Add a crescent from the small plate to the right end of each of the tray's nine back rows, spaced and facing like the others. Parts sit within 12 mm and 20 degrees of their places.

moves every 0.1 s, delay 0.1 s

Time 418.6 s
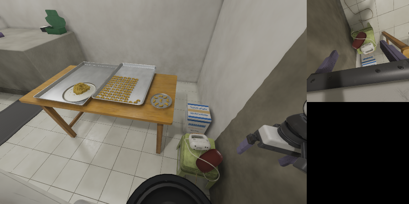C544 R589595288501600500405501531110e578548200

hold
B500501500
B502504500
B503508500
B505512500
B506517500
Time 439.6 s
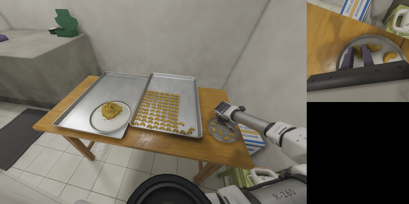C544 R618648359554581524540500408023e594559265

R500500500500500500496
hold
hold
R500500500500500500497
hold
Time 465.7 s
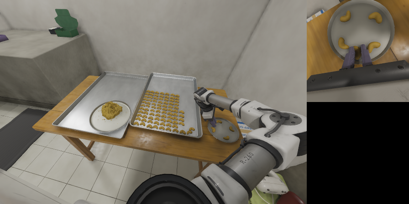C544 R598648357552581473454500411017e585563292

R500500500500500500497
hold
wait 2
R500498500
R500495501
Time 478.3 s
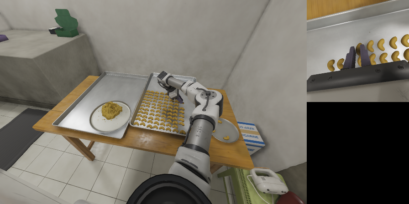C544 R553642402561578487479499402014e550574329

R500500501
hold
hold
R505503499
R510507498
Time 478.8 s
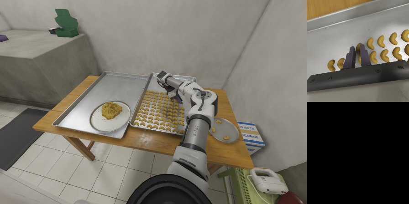C544 R553642402561578485478499403014e549574329

R510512498
R506515499
R502513500
R501508500500500500504
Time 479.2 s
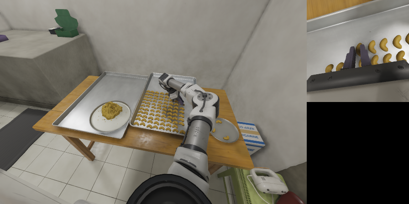C544 R556647401561578485478499403014e551577328

R500503500
hold
hold
hold
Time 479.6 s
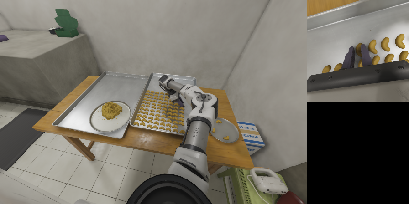C544 R556648401561578485478499403018e551578328

hold
R500495500
R501489499500500500504
R503479497
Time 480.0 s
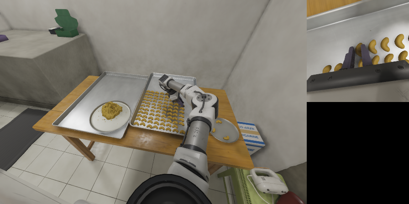C544 R556647401561578485478499403022e551577328

R505471492
R513468480
R521470468500501500500
R528480458500501501500e539469466
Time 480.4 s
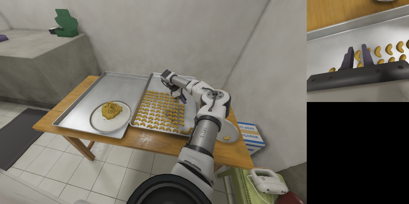C544 R560636395561578486478500403022e557570325

R531491452500502501500e538471462
R533498449500502501500
R533501449500502502500
R533501450500502502500
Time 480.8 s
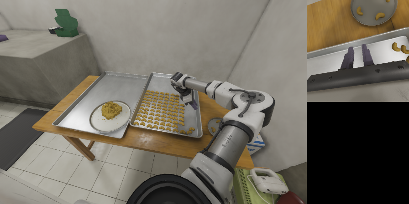C544 R572631376560579485476500403022e572559309

R533501450500502502500
R533500450500502501500
R533501450500502501500
R531502453499502502500
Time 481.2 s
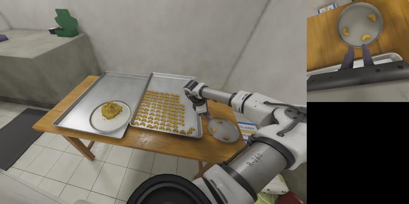C544 R586632356558580485474500403022e585554290

R527504458499502502500e517502456
R522507466500502501500
R517510474500502501500
R511509483
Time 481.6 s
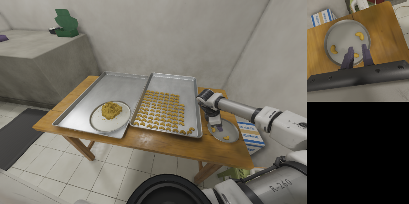C544 R597635339555581483471500404022e592554270

R506507490
hold
R501501499
hold
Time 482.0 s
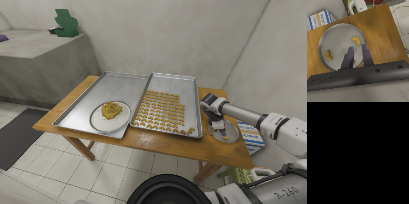C544 R599636336555582483471499404022e593555267

hold
R504505499
R507510498
R511517497500499500500
R514521497500498500500
R514520497500498500500
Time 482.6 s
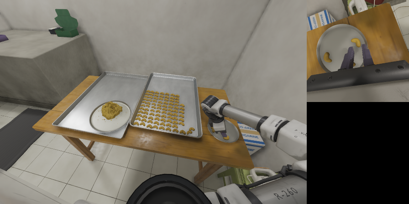C544 R601640336555582483471499404022e594556267

R511516498
R507511498
R504507499
R503503499
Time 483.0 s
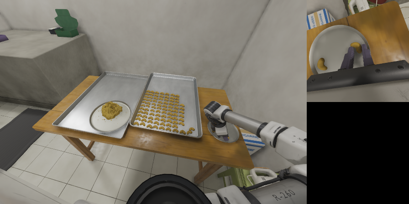C544 R606647334555582484473499404022e595560266

R501501500
hold
R500500500500499500497
R500500500500500500496
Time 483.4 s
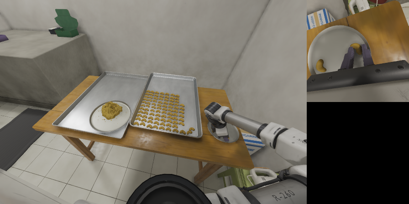C544 R606648334556582484473499404022e595561265

hold
hold
hold
R500500500500500500497
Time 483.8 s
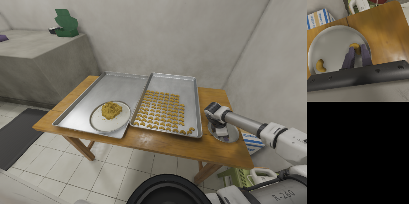C544 R607648334556582484473499404018e595561265

hold
R500500500500500500497
hold
hold
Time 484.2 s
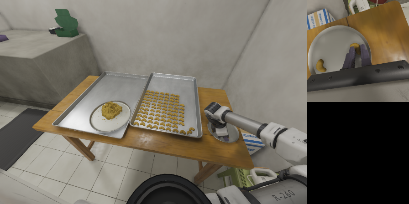C544 R607648334556582484473499404015e595561265

hold
hold
R500500500500500500497
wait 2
R500496500
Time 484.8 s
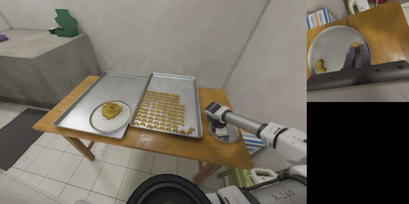C544 R606648334556581484473499404014e595561265

R499491501
R498482503500499500500
R496476506500496500500
R492471514500490500500
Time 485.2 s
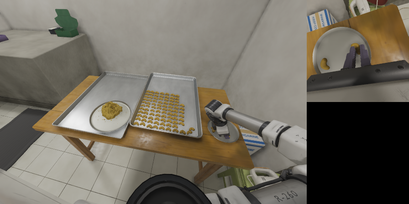C544 R606643335556581484474499403013e594559265

R486471524500483500500
R480478534500474500500
R476487540500467500500
R475495543501463500500
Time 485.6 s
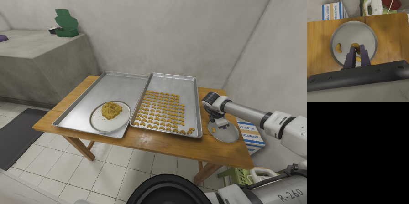C544 R600633346558581501502499400013e593552266

R474499544501461500500
R473500544501460500500
R472500545501459500500
R472500544501460500500e500502503
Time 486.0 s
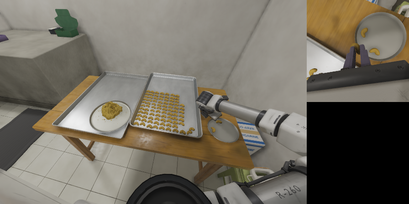C544 R589632364549581531554499416013e592551268

R471501544501460500500e499502506
R471501543501460501500
R472501543501460501500
R472504543501460501500
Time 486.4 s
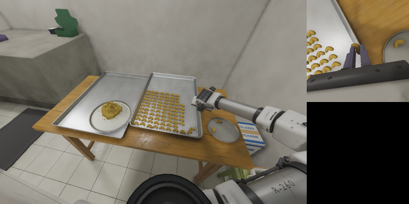C544 R577632382525581553591499458013e592552271

R472508541501460501500
R475512536501461501500
R479514530501464501500
R482515524501466501500
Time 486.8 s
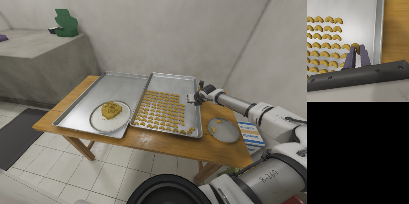C544 R566635397493581558599499512013e591558279

R485515519501468501500
R489512513502475500500
R493508508502483500500
R496504504501491500500
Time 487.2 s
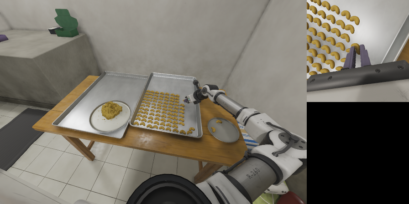C544 R561641404471580552587500549013e590575285

hold
hold
hold
hold
R498504505
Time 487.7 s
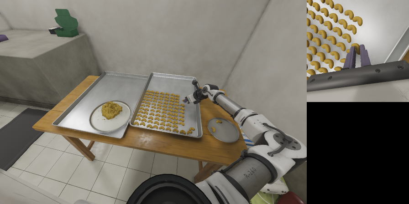C544 R560642405468580551584499554013e589579287

R496508510
R495512510
R497514506
R499512502
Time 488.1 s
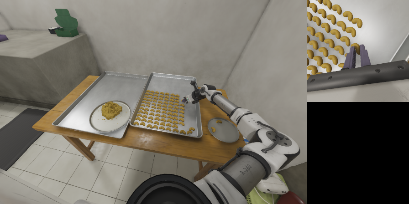C544 R559645408468580551584500554013e588580290

R500509501500500500505
hold
hold
hold
